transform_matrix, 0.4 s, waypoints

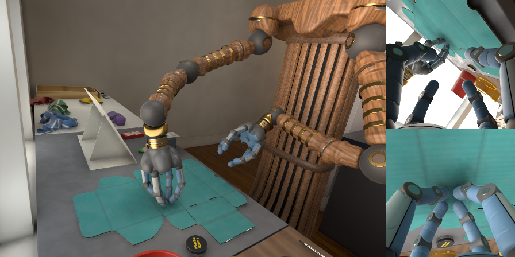R 739 56 884, -13 20 -97, -69 69 23, 18, tips 0 -18 177, 19 0 179, 0 19 179, -19 0 179. L 462 40 987, 85 0 -53, -53 -1 -85, 69, tips 0 45 179, 44 0 179, 0 -44 179, -44 0 179. Base. Camera 1061 598 1323, -57 -77 -29, -82 56 11
right matrix: -0.714 -0.688 -0.130 0.739 -0.699 0.687 0.199 0.056 -0.048 0.233 -0.971 0.884; gripper: 0.018; thumb: 0.000 -0.018 0.177; index: 0.019 0.000 0.179; middle: 0.000 0.019 0.179; ring: -0.019 0.000 0.179
left matrix: 0.006 -0.529 0.849 0.462 -1.000 -0.006 0.003 0.040 0.004 -0.849 -0.529 0.987; gripper: 0.069; thumb: 0.000 0.045 0.179; index: 0.044 0.000 0.179; middle: 0.000 -0.044 0.179; ring: -0.044 0.000 0.179
base: 0.000 0.000 0.000

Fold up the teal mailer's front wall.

right matrix: -0.713 -0.688 -0.135 0.738 -0.700 0.685 0.204 0.056 -0.048 0.240 -0.970 0.876; gripper: 0.032; thumb: 0.000 -0.033 0.184; index: 0.020 0.000 0.179; middle: 0.000 0.020 0.179; ring: -0.020 0.000 0.179
left matrix: 0.010 -0.666 0.746 0.469 -1.000 -0.009 0.005 0.040 0.004 -0.746 -0.666 0.913; gripper: 0.070; index: 0.045 0.000 0.179; middle: 0.000 -0.045 0.179; ring: -0.045 0.000 0.179
